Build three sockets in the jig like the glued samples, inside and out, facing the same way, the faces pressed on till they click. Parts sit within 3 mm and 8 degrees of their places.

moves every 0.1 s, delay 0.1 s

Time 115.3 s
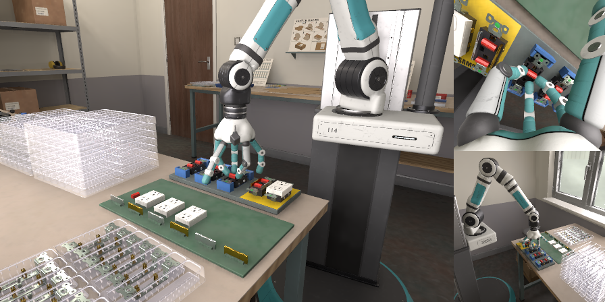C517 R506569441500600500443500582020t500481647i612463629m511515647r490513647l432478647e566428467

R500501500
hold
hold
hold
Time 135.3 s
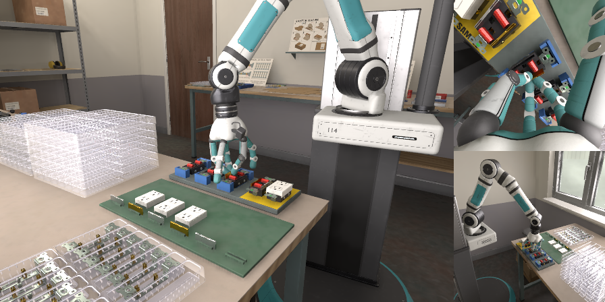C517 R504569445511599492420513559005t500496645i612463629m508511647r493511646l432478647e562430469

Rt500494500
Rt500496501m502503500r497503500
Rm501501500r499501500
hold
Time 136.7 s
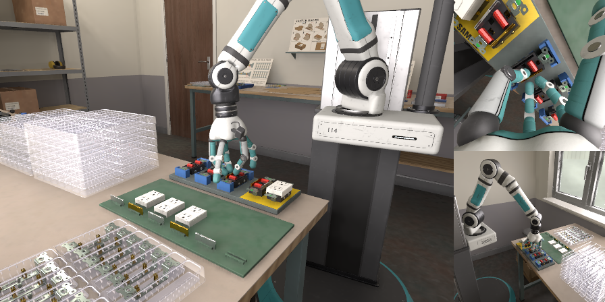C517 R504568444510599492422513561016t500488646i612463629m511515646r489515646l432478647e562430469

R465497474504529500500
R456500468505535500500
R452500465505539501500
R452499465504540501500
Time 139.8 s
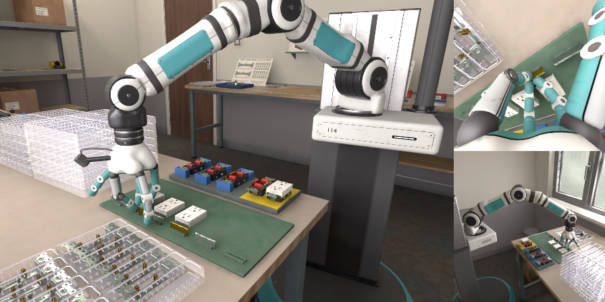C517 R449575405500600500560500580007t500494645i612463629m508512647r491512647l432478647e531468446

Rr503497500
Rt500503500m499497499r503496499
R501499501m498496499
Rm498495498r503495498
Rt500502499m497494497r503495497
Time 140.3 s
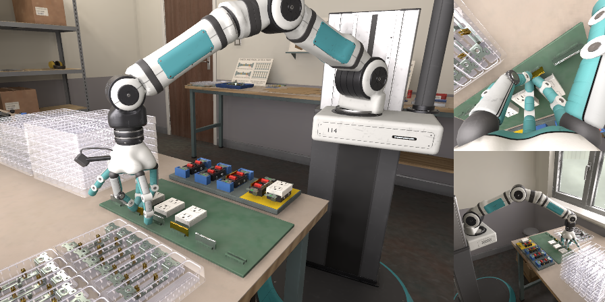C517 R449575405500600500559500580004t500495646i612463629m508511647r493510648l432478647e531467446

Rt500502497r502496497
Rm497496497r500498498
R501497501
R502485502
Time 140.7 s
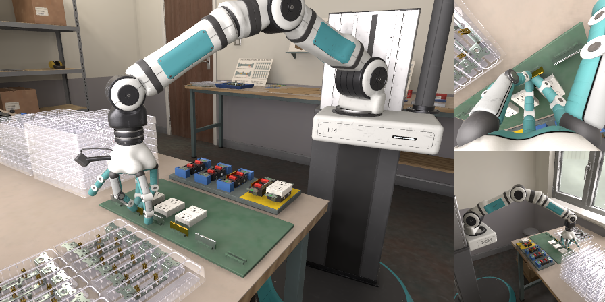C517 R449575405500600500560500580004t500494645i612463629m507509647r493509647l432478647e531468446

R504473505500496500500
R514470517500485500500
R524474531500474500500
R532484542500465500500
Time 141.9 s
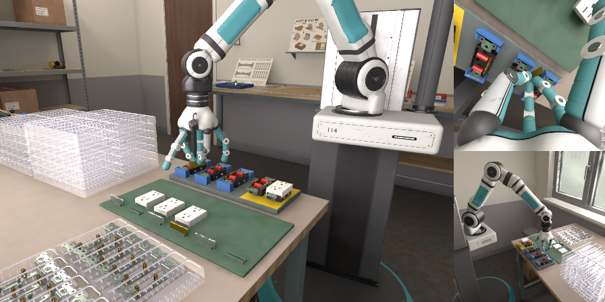C517 R483562449499600500437500578004t500494645i612463629m507509647r492510647l432478647e557432470

R512506517501486499500
R506504508500493500500
R502501502500498500500
hold
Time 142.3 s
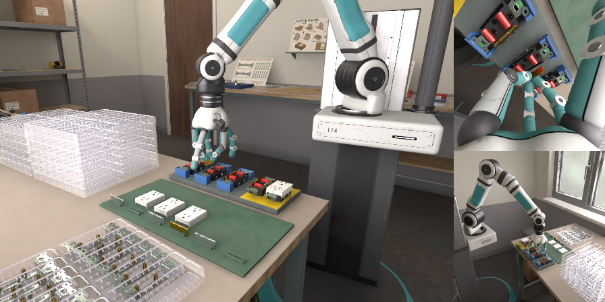C517 R489564457500600500420500560004t500494645i612463629m507509647r492510647l432478647e561430473

hold
hold
hold
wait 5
R501500499502499503500
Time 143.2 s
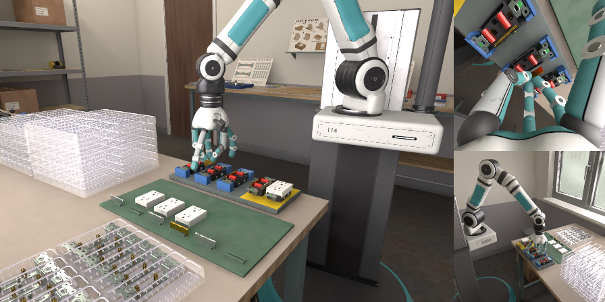C517 R489564457500600500420500560004t500494645i612463629m507509647r492510647l432478647e560430473

R501502497505498505500
R501505497510499500500
R499507497512500494500
R498506498508500495500
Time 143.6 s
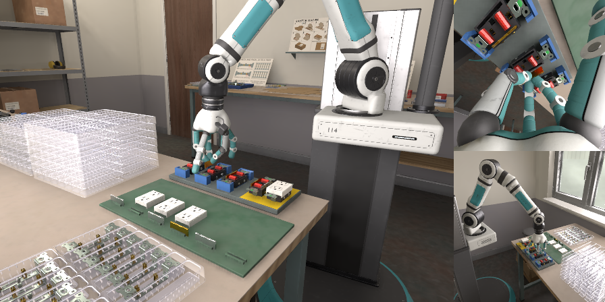C517 R490565456498600508419493558004t500494645i612463629m507509647r492510647l432478647e560431470

R499504500503500498500
R501502500
R501502500
R501502501497500502500
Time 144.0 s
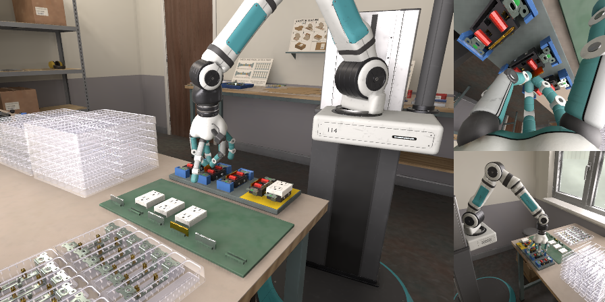C517 R489568456503599516419493558004t500494645i612463629m507509647r492510647l432478647e556434468

R501502502494500505500t500503499m500501500r501500500
R502501503492500506500t500505499m501502500r502501500
R502501503493500505500t500506499
R502500502496500503500t500506498r503499499
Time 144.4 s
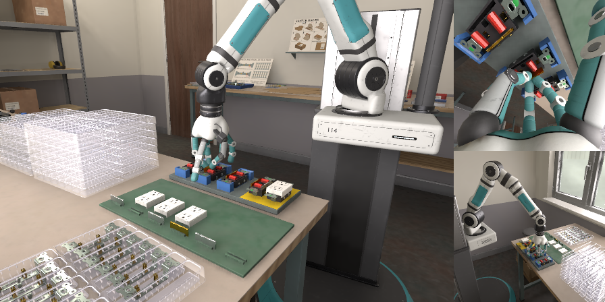C517 R489569456497600508419493558005t500495645i612463629m508511647r493511647l432478647e558432470

Rt500504498m499498499r502497498
Rt500502498m498495498r502494497
hold
Rt500495500m502503500r498503500l495499500
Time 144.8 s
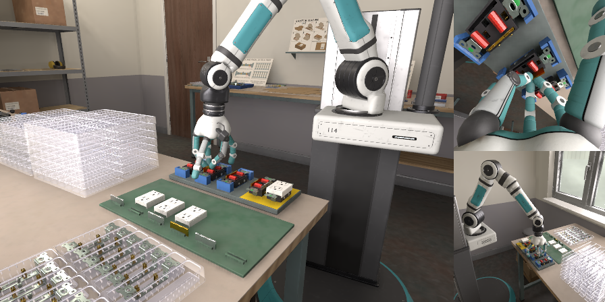C517 R489569456494600505419493559005t500497645i612463629m508512647r493512647l432478647e559431471

Rt500494500r499505500
Rt500494500
Rt500496501m502503501r499503501l496499500
Rm501501500r498500500l496499500
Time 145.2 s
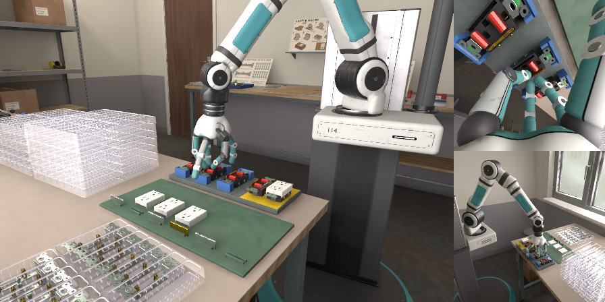C517 R489569457494600505419493559012t500491645i612463629m510514647r492515647l428477647e559431471

Rt500499501l496499500
Rr498499499l497499500
hold
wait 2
R496493497500496500500
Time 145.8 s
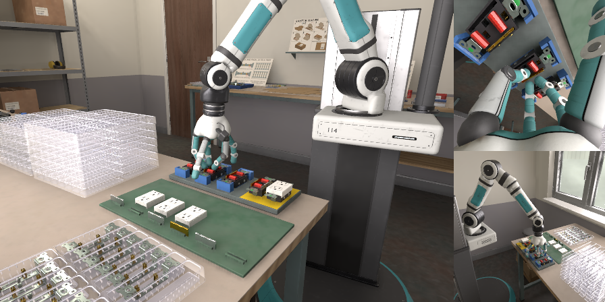C517 R489569457494600505419493559015t500488646i612463629m510515647r490514646l423475647e559431471

R489487492500491499500
R477490483500481498500
R466497474501471498500
R458500468501465498500
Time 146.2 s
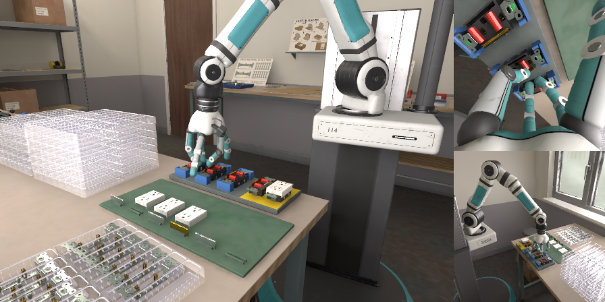C517 R484566452495600504411494545016t500488646i612463629m510515647r490514646l423475647e557432470

R454500465500462498500
R452499464500460498500
R453499464500460498500
R454499465499461498500
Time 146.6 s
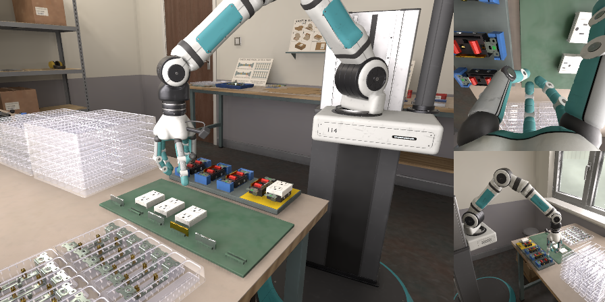C517 R463566437497600503401498489016t500488646i612463629m510515647r490514646l423475647e544444462

R455499466499462499500
R458499469499465499500
R463501472499469499500
R474506480498478500500
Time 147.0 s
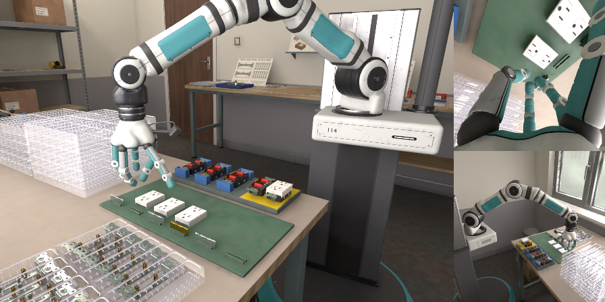C517 R443566422500600501423501436016t500488646i612463629m510515647r490514646l423475647e530462455

R486511489499487501500
R494507496499494501500
hold
hold
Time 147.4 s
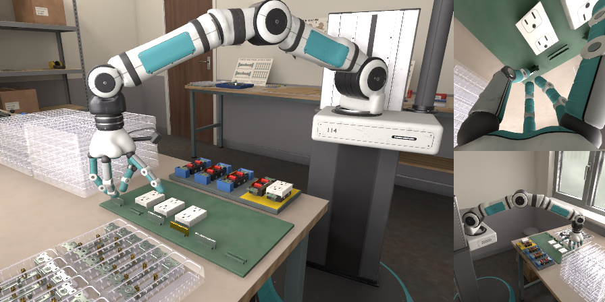C517 R435570416501600500440501420016t500488646i612463629m510515647r490514646l423475647e525475452

R501499500
R501499500
hold
hold
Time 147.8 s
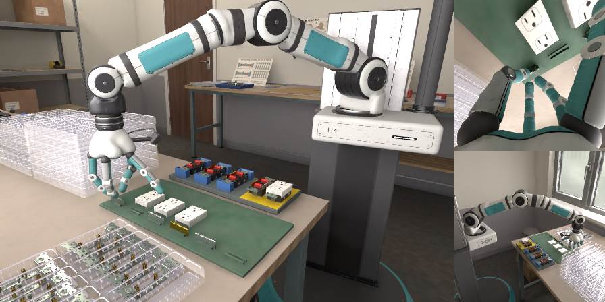C517 R435570416501600500440500420016t500488646i612463629m510515647r490514646l423475647e525475452

hold
hold
R501498500
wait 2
R502504501
R502509500
R501510500
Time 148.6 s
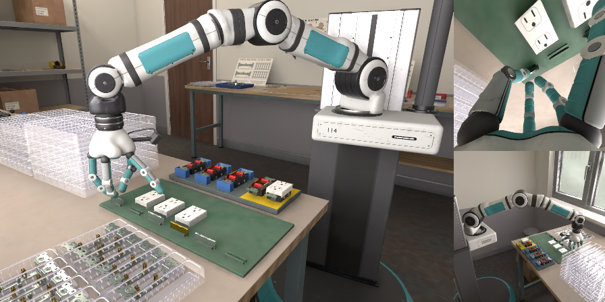C517 R435571416500600500440500420016t500488646i612463629m510515647r490514646l423475647e525475452

R501508500
R501504501
hold
hold
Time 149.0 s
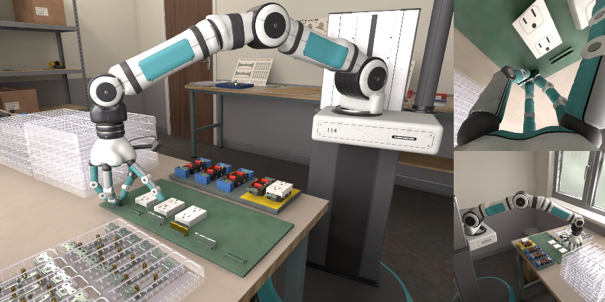C517 R435575416501600500440500420016t500488646i612463629m510515647r490514646l423475647e524477451

hold
Rt500507498m498496500r502496500
hold
Rr502496500
Rm498497499r502497500
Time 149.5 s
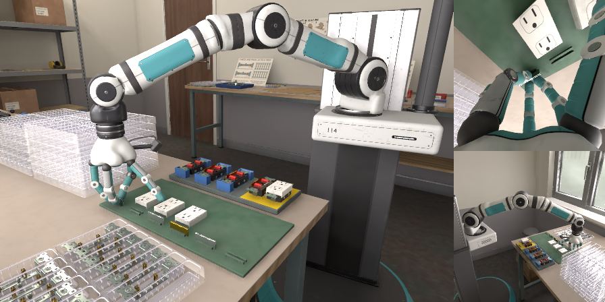C517 R435575416500600500440500420008t500494645i612463629m509512647r491512647l423475647e524477451

Rt500502500r502497500
Rm497496499r503497500
Rm497496499r503496499
Rr504496498
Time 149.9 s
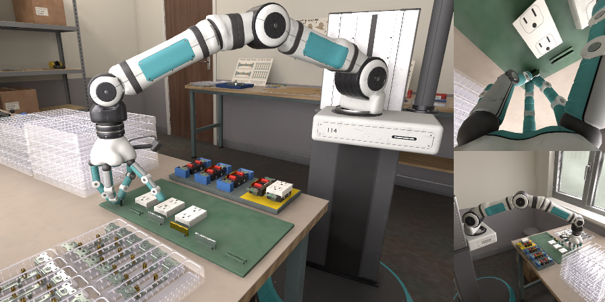C517 R435574416500600500440500420005t500495646i612463629m508511647r492511648l423475647e524477451

Rt500503498m496496498r504495497
Rm496495497r502497497
Rt500503497r501499498
hold
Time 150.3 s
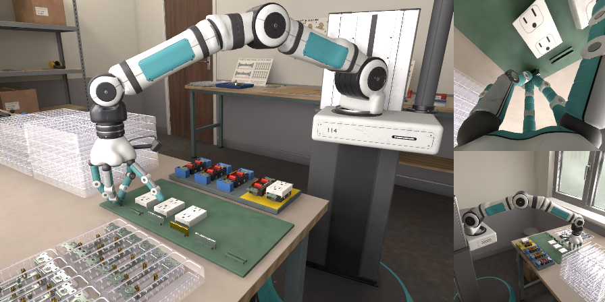C517 R435574416500600500440500420004t500494646i612463629m507510647r493510647l423475647e524477451

R501497501
R502486501500499501500
R505473505500496501500
R516469516500486500500
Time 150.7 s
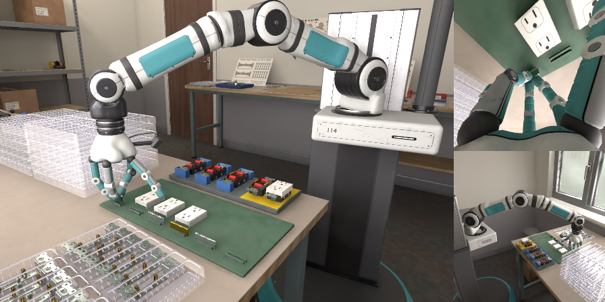C517 R435571416500600500441500419004t500494645i612463629m507509647r493510647l423475647e525475452

R527473529500474500500
R534483538500465500500
R539494543501460500500
R541499544501459500500
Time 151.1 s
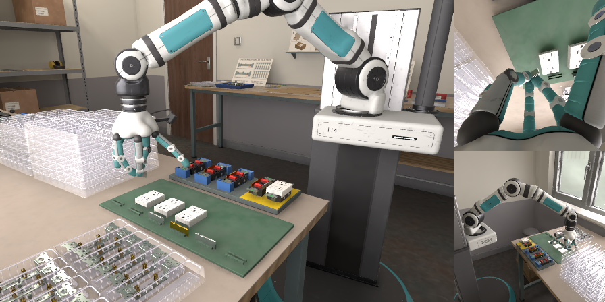C517 R448562430499600499481499402004t500494645i612463629m507509647r493510647l423475647e533456458

R542499545500459499500
R542499545501458499500
R540499544501458500500
R537498541501462500500
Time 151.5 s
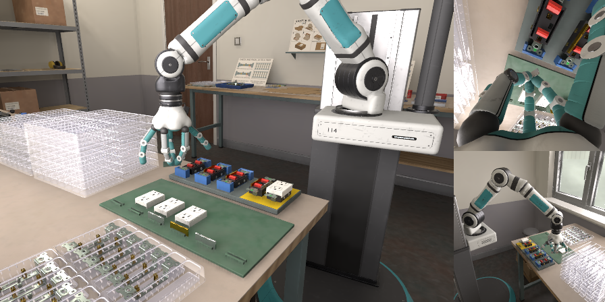C517 R466562450499600500544500410004t500494645i612463629m507509647r493510647l423475647e545441468

R532499535501468499500
R523503525500477499500
R514506515500486499500
R507504507501493500500
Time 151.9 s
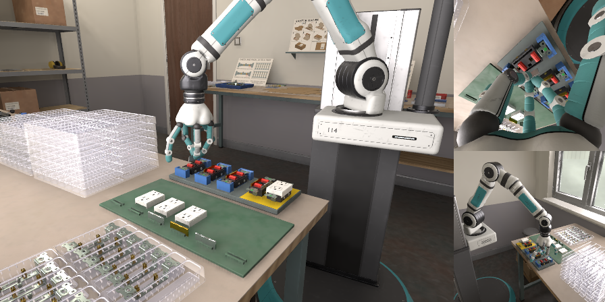C517 R478563463500600499577500437004t500494645i612463629m507509647r493510647l423475647e554434474

hold
hold
hold
R500500500
hold
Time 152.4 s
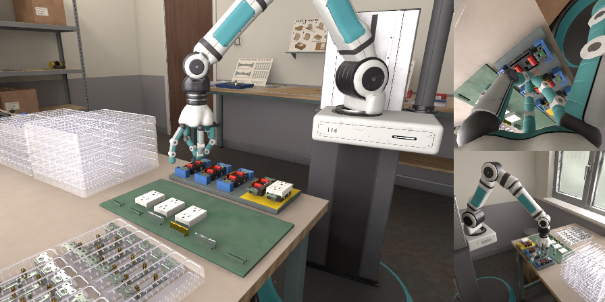C517 R479564464500600500580500440004t500494645i612463629m507509647r493510647l423475647e555433475

hold
hold
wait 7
R500501501496502495500
R499504503492504491500
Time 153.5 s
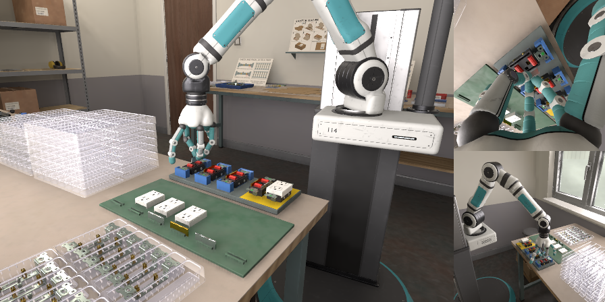C517 R479564464501600499579499439004t500494645i612463629m507509647r493510647l423475647e554433475

R500507504489504497500
R502507504488502506500
R503505503492501506500
R502503502
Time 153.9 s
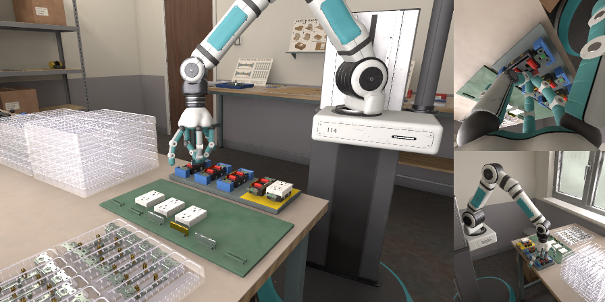C517 R479567465502599484577488437004t500494645i612463629m507509647r493510647l423475647e552435479

R501503500
R501502500
R501502500503499498500
R500502499506499496500
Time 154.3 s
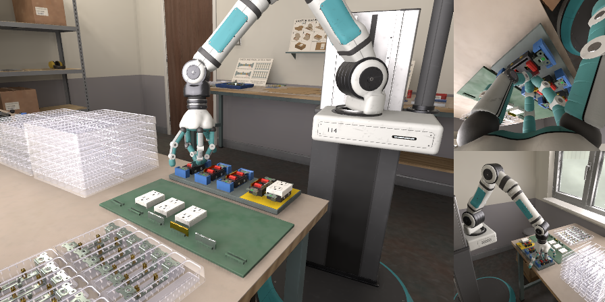C517 R479568465501599483577488437004t500494645i612463629m507509647r493510647l423475647e551435479

R499501498507500495500
R499500498507500495500
R500500499505500497500
hold
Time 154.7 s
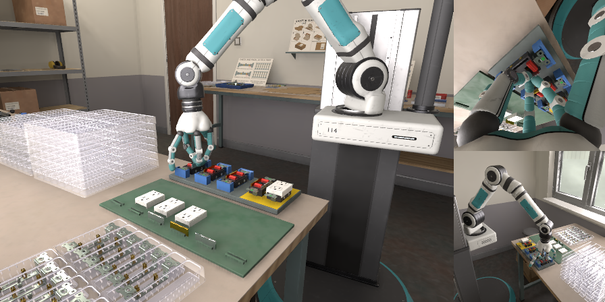C517 R479569464509599493576489436004t500494645i612463629m507509647r493510647l423475647e548438477

hold
Rt500497500m503504500r497504500l498499500
Rt500495500l490497497
Rt500494500
